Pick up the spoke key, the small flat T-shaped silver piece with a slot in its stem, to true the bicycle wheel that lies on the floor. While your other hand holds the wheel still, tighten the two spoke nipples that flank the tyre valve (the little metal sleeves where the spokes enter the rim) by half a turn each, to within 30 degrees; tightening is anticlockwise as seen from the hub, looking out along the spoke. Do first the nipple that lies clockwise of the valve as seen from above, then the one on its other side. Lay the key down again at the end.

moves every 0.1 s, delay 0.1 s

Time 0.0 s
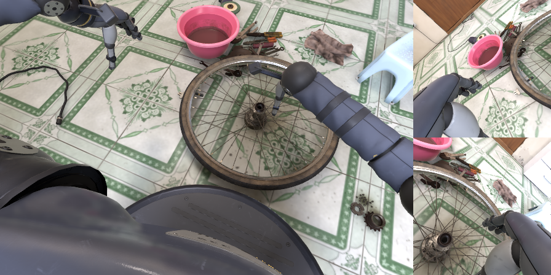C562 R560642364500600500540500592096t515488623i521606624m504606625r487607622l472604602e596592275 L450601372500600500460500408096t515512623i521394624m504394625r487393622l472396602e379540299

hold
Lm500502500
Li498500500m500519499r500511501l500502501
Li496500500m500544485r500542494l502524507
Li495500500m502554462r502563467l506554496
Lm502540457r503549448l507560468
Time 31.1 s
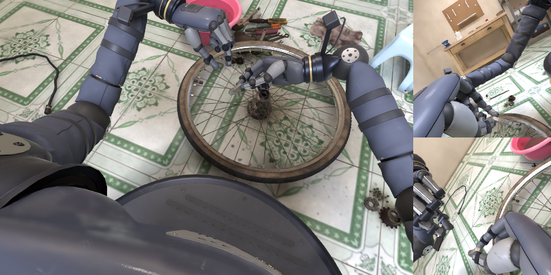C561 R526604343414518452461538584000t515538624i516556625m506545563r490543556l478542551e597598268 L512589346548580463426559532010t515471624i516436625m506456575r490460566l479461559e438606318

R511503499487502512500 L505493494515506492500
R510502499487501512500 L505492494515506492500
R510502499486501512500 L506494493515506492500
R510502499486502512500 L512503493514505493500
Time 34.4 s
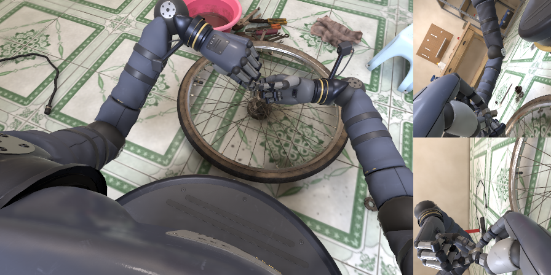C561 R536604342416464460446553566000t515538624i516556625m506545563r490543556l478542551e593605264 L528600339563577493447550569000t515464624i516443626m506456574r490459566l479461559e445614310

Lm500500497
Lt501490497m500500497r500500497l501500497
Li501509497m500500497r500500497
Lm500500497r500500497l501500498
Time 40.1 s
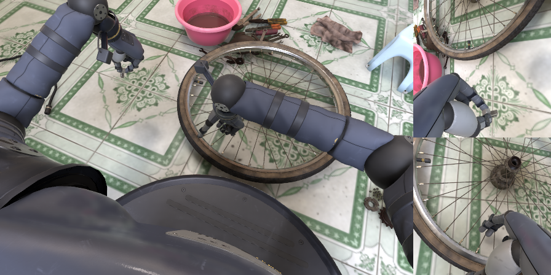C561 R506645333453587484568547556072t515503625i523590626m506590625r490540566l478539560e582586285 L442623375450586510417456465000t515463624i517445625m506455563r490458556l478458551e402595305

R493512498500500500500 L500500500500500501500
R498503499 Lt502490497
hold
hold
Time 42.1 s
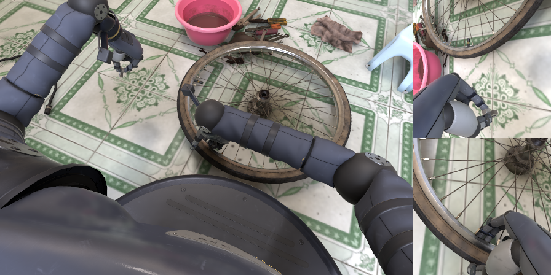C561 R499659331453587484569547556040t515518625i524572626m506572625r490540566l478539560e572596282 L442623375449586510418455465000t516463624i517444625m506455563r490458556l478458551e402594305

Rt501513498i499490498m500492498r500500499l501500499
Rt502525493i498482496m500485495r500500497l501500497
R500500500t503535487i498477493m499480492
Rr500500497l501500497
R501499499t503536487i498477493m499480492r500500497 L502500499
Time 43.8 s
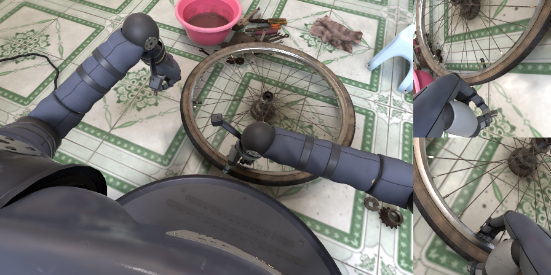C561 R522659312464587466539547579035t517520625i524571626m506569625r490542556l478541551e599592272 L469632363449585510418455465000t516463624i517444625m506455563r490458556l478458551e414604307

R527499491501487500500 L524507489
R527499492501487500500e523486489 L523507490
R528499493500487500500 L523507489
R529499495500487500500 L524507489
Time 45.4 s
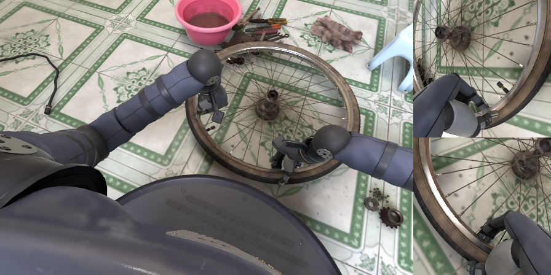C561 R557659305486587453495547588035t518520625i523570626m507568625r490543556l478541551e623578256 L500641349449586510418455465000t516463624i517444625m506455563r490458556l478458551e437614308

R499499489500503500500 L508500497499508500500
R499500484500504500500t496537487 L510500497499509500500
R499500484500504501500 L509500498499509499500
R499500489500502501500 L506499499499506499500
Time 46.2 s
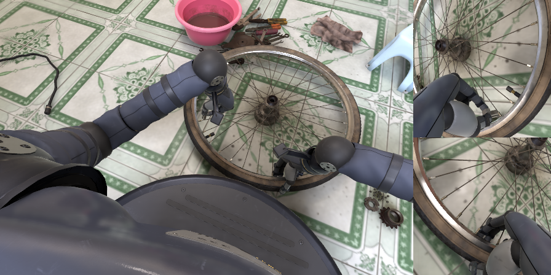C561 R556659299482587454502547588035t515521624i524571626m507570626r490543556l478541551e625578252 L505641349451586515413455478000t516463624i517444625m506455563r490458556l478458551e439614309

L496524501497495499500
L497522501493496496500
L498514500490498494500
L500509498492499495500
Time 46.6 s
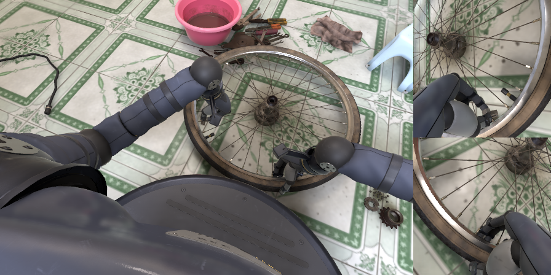C561 R556659299482587454502547588035t515521624i524571626m507570626r490543556l478541551e625579252 L504650348454589506413456477000t516463624i517444625m506455563r490458556l478458551e438616306

L501507497
L500504498
L500501499500500500500
hold
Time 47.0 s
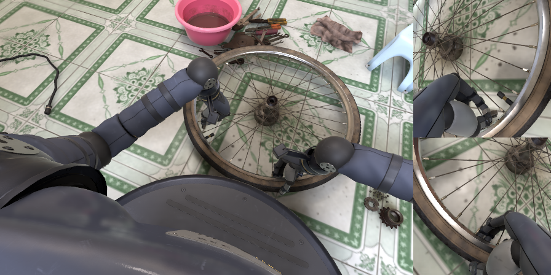C561 R556659299482587454502547588035t515521624i524571626m507570626r490543556l478541551e625579252 L504653347457590501412458479000t516463624i517444625m506455563r490458556l478458551e438617304

hold
L500500499498498500500
L500501498496497500500
Rt500536487m499481492 L500501498496498500500
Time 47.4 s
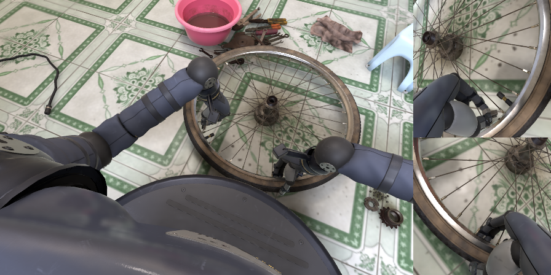C561 R556659299482587454502547588035t515521624i524571626m507570626r490543556l478541551e625579252 L504653347457590498412458478000t516463624i517444625m506455563r490458556l478458551e438617304

L501501499
L501501499
hold
L501502498
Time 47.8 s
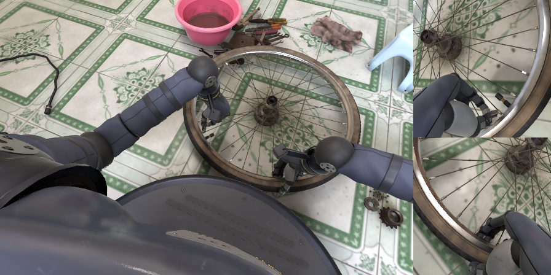C561 R556659299482587454502547588035t515520624i524571626m507570625r490543556l478541551e625579252 L504653346457590495412457478000t516463624i517444625m506455563r490458556l478458551e439617304

L501503499498499499500
L499503501492499495500
L497502504487498492500
L496503505484498492500
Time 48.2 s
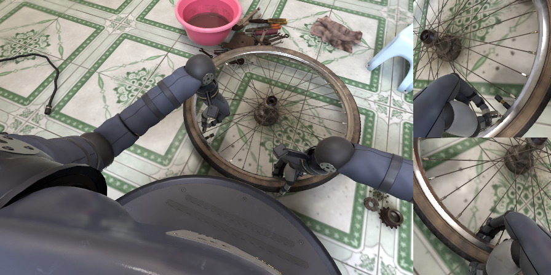C561 R556659299482587454502547588035t515520624i524571626m507570625r490543556l478541551e625579252 L504654346461591488411460481000t515463624i517444625m506455563r490458556l478458551e439617304

L497503505483499492500
L497503505483500492500
Rt501537487 L497504505484500492500
L498504504484501492500
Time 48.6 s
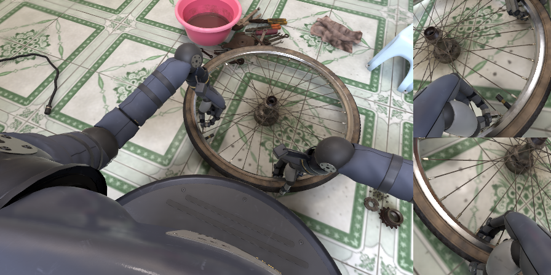C561 R556659299482587454502547588035t515520624i524571626m507570625r490543556l478541551e625579252 L503655348473589464406467489000t515463624i517444625m506455563r490458556l478458551e441616307

L498504504484501492500
L498504503484500492500
L498504503484499491500
L498504503484498491500
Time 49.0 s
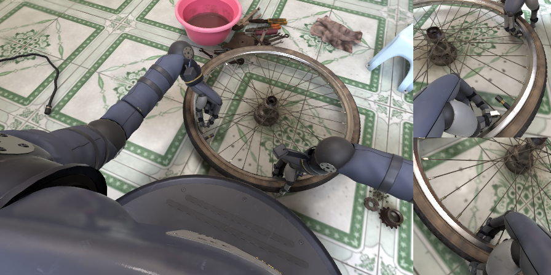C561 R556659299482587454502547588035t515520624i524571626m507570625r490543556l478541551e625579252 L503657348483580443403477497000t515463624i517445625m506455563r490458556l478458551e445614311

L499504502485498491500
L499502501491499495500
hold
hold
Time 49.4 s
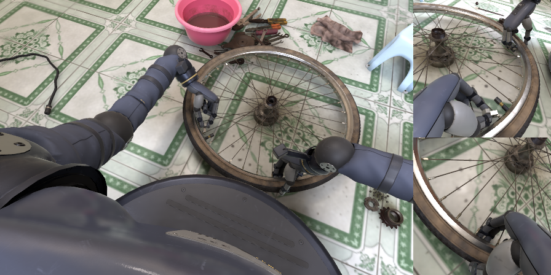C562 R556659299482587454502547588035t515520624i524571626m507570625r490543556l478541551e625579252 L503657348492570429401487498000t515463624i517444625m506455563r490458556l478458551e450611314

hold
L499498499507497502500t503482493i502517493m500500501r500500501l500500501
Rt502537487 L498496497513495504500t505472486i505527486
L498496496514494505500t505469484i506529484
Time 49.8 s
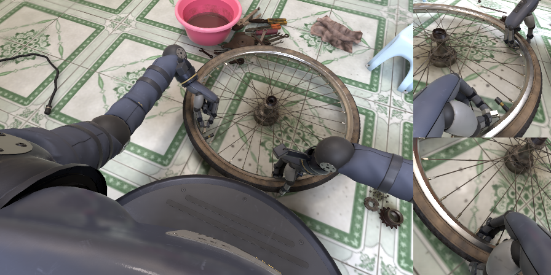C562 R556659299482587454502547588035t515520624i524571626m507570625r490543556l478541551e625579252 L502657348492575434401485494000t515462624i516445625m506455563r490458557l478458551e448612313

L500497496512494505500t505469484i506530483r500499499
L502496495513497506500t505470485l500500499
L504495493514501508500i506531483m500500499
L505495492515502509500
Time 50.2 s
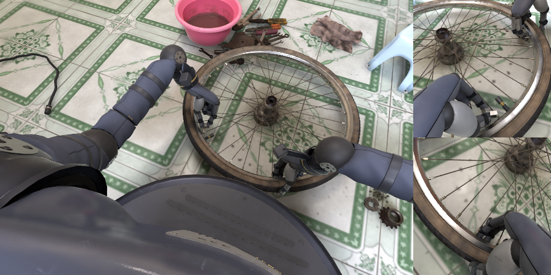C561 R556659299482587454502547588035t515520624i524570626m507569625r490543556l478541551e625579252 L503656347487587453404477484000t514461623i517445625m506455563r490457556l478458551e440617305

L505496492515502509500
L505497493515502508500
L505498493515502508500
L505498493515503509500
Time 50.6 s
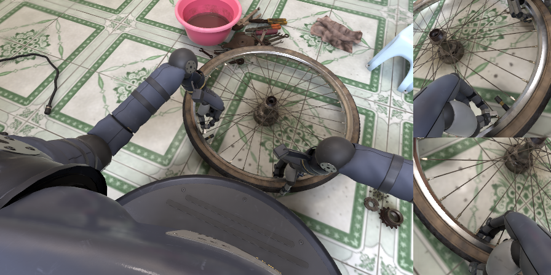C561 R557659299482587453502548588035t514520624i524570626m507569625r490543556l478541551e625578252 L503655345476593472407470481000t514461624i516445625m506455563r490457556l478458551e437617303

L505499493515503509500t507469484i506530484
Rt504537487i497479494 L505500493514502508500
L505500493514502508500
L504501493515503509500
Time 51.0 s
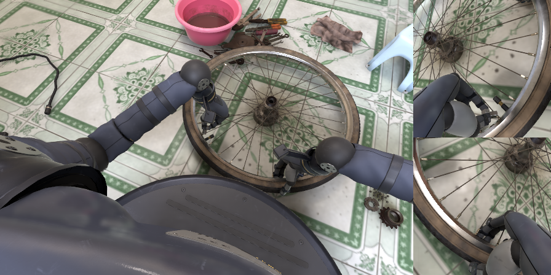C561 R557660299482587453502548588035t514520624i523570626m507569625r490543556l478541551e625579252 L504654344461592497411462475000t514462624i516445625m506455562r490457556l478458551e436618301

L504502493515503509500
L504502493515502509500
L504503493515502509500
L504503493515502509500
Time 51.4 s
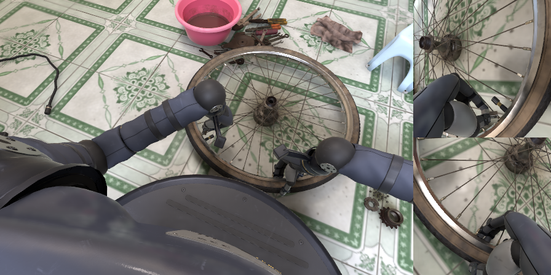C561 R557660299482587454501547588035t514520624i523570626m507569625r490543556l478541551e625579252 L505655342451586516415457469000t514461623i516445625m506455562r490457556l478458551e437619300

L503503493515502509500
L503504494515503509500
L503505494515503509500t509469484
L503505494515502509500
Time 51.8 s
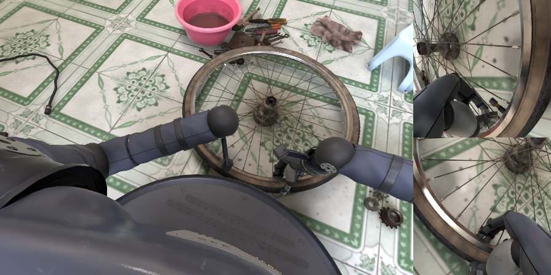C561 R557660299482587454501547588035t514520624i523570626m507569625r490543556l478541551e625579252 L506655341442572537419455462000t513461623i516445625m506455562r490457556l478458551e438620299

L503506494515502509500
L503506495515502509500
L502506495513501509500e508502500
L501504497508501505500e506500503
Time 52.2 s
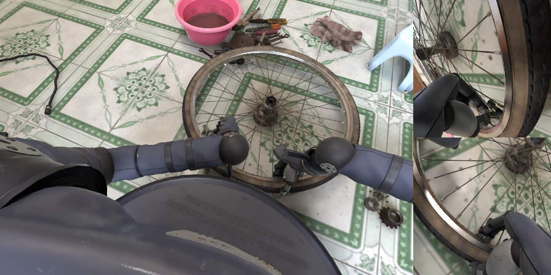C561 R557660299482587454501547588035t514520624i523570626m507569625r490543556l478541551e625579252 L507656339435554553424454453000t514461624i516445625m506455562r490457556l478458551e441621297

hold
L500502499500500501500
hold
hold
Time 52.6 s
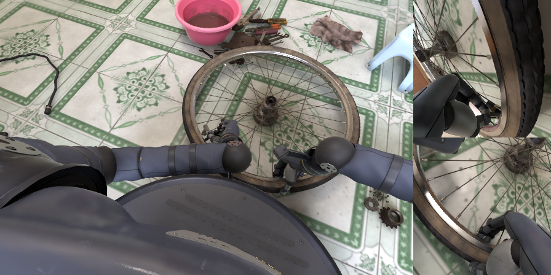C561 R556659299482587454501547588035t514520624i523570626m507569625r490543556l478541551e625578252 L507656339433550556425455451000t514461624i516445625m506455562r490457556l478458551e442621298

hold
L500500501495500500500t509472486i505527486
Rt505537487 L500498502490500500500t509477490i504522490
L499497503489500500500t508480492i503519492
L498497504489500499500t507483493i502516493
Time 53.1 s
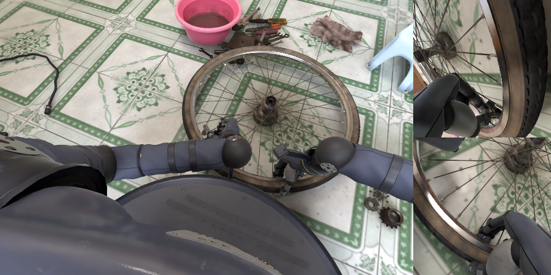C561 R556659299482587454501547588035t515520624i523570626m507569625r490543556l478541551e625578252 L507656339434554552425452455000t515461624i517445625m506455562r490457556l478458551e442621299

L498497504490499498500t506485494i501515493
L498498503492499497500t505487495i501514494
Rt504534489i499481494m499483493 L499496503495499497500i502512496
Rt503527493i499484496m499486495l500501500 L499494502497499498500t504487496
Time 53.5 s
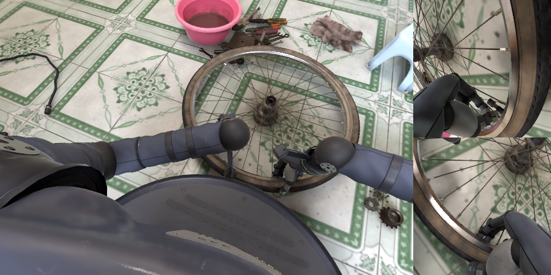C561 R556659299482587454501547588035t515520624i523570626m507569625r490543556l478541551e625578252 L506655340435563543424448462000t517462624i517445625m506455562r490457556l478458551e442620300

L500493502497500498500t503488496i501512496
Rt503531491i498483495m499484494 L500493503496500497500t502489496
Rt503530491m499485494 L499495505491499495500i502511496
Rt503528493i498485496m499486495 L497498507487498493500t500489497
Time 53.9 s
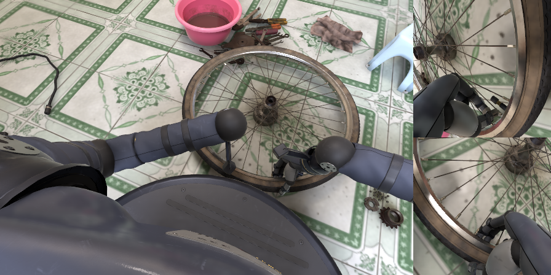C561 R556659299482587454501547588035t516519624i524570626m507569625r490543556l478542551e625578252 L506653341437567539422448464000t519462624i516444626m506455562r490457556l478458551e441619301

L496499507485498492500t500490497
L495499507484499492500
L496499507484499492500t499490497
L496499507485498491500
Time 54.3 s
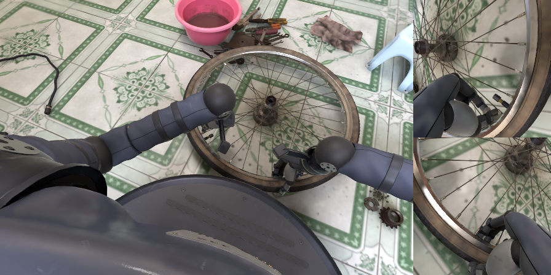C561 R556659299482587454501547588035t516519625i524570626m506569625r490543556l478542551e625578252 L505653344445581521417451474000t519462624i516444626m506455562r490457556l478458551e439618303

L496499508485498491500
L496499507486499492500
L498499504491499495500
hold
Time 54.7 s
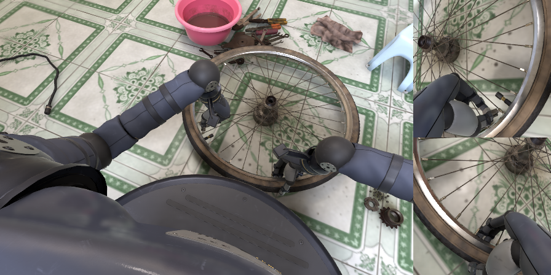C561 R556659299482587454501547588035t516519625i524570626m506569625r490543556l478542551e625578252 L503653346456590500412457483000t518462624i516444626m506455562r490457556l478458551e438617304

hold
L499501502496503498500t499490496
L498502503491505495500
L497502504489505494500
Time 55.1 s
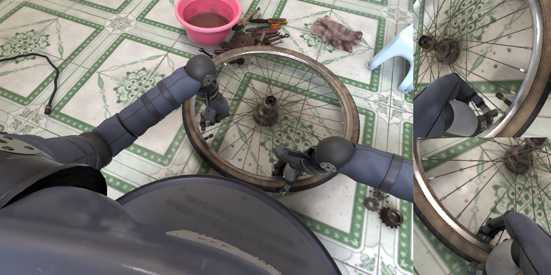C561 R556659299482587454501547588035t516519625i524570626m506569625r490543556l478542551e625578252 L503653346458591496410458486000t518462624i516444626m506455562r490457556l478458551e438617305

L497502503490504494500
L498501501494502496500
L499501500497501499500
L501502499t499490497
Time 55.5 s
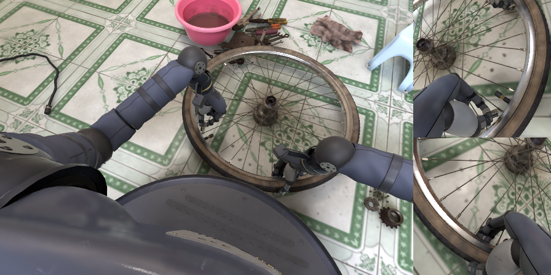C561 R556659299482587454501547588035t516519625i524570626m506569625r490543556l478542551e625578252 L503654347465593486407464497000t518462624i516444626m506455562r490457556l478458551e438616306

L501503498498500499500
L499503500492499495500
L498503503487498492500
L497503505485498491500
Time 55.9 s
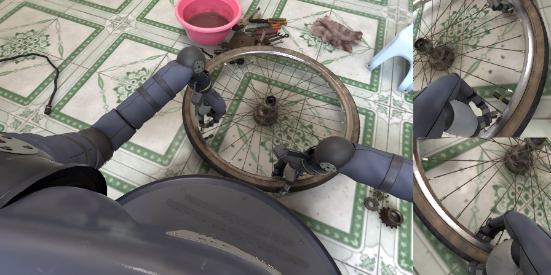C561 R556659299482587454501547588035t516519625i524570626m506569625r490543556l478542551e625578252 L503655346468593480406467499000t516463624i516445626m506455562r490457556l478458551e439616306

L497503505484499492500
L498504504483500492500
L498504504484500491500
L498504504484501491500
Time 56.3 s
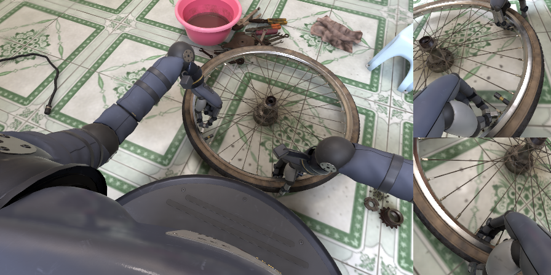C561 R556659299482587454501547588035t516519625i524570626m506569625r490543556l478542551e625578252 L502656348480588457402480504000t515463624i516445626m506455562r490457556l478458551e442614309

L499504503484501492500
L498504503484500492500
L498504503485499491500
L499504502487499492500
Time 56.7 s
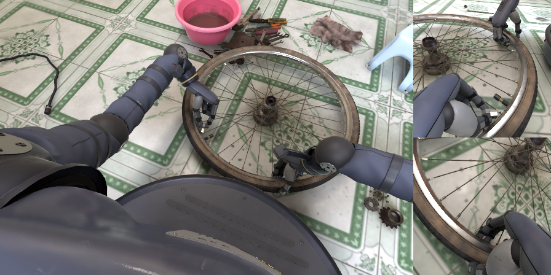C561 R556659299482587454501547588035t516519625i524570626m506569625r490543556l478542551e625578252 L501658348492575434400497507000t515463624i516445626m506455562r490457556l478458551e450610316

L499503501490499494500
L500502500494499497500
L500501499497500499500
Lt501491497
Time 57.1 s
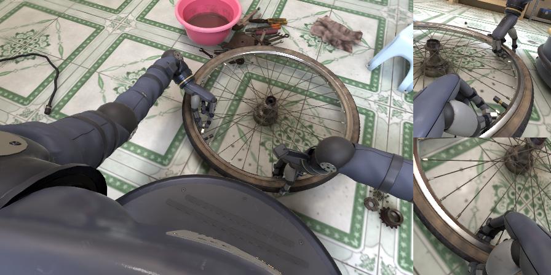C561 R556659299482587454501547588035t516519625i524570626m506569625r490543556l478542551e625578252 L502658349499566425400505506000t515463624i516445626m506455562r490457556l478458551e453608319

L500501499500500500500t501490497
hold
hold
Rt503533490i498482495m499484494 L499500500501493505500
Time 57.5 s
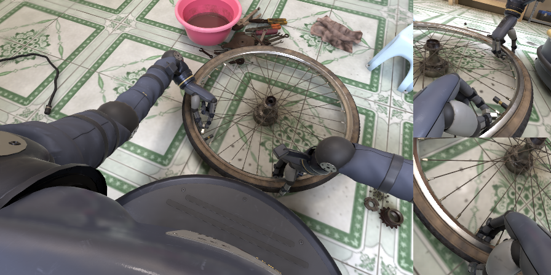C561 R556659299482587454501547588035t515519625i524570626m506569625r490543556l478542551e625578252 L502658348499565424400505506000t515463624i516445626m506455562r490457556l478458551e453608319

Rt503532490i498483495m499485494 L498499501502487509500
Rt503528493i499485496m499487495 L497499502503485511500
L498498502503485511500
L499495501507490509500
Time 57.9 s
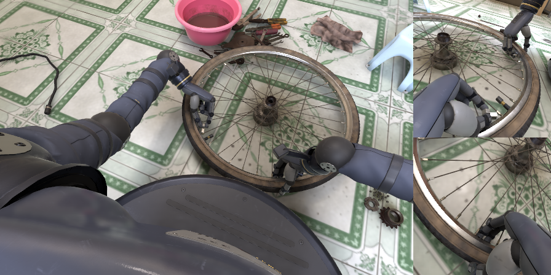C561 R556659299482587454501547588035t515519625i524570626m506569625r490543556l478542551e625578252 L501658349503568427401492488000t515462624i516444626m506455562r490457556l478458551e445613311

L500493499512496508500
L501493497514500508500
L502494496515501508500
L503495496515501508500
